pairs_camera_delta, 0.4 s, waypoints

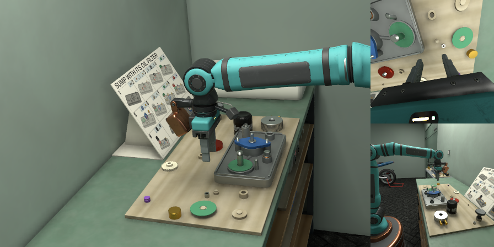R 67 81 1408, 10 90 42, -33 43 -84, 48. Camera 788, -10 -91 -41

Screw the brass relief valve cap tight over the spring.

position x=-83 y=+61 z=-79 rotation rx=-0.3 ry=+0.0 rz=+0.3
